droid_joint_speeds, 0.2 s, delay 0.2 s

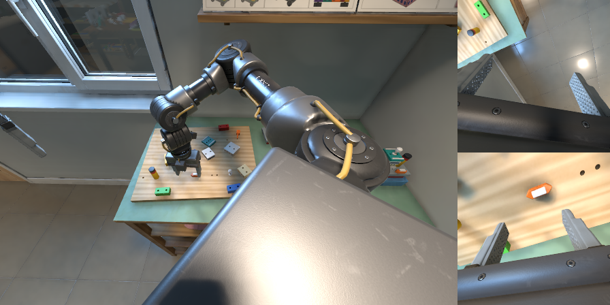R joints 90 38 -110 114 -71 -8 42, 456 -257 82, 0 0 -100, -84 -54 0, 76. L joints 147 -5 -143 93 -28 54 -169, 518 58 411, 0 0 -100, 0 100 0, 110. Torso joints 831. Base. Head -52 50. Camera 98 -60 662, 39 -50 -77, -79 -62 0

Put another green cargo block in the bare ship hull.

[-0.03, -0.43, 0.02, -0.45, 0.03, 0.12, -0.18, 0.31, 0.00, 0.00, 0.01, 0.00, 0.00, 0.00, 0.01, 0.00, -0.001, 0.000, 0.000, 0.00, 0.00, 0.00]
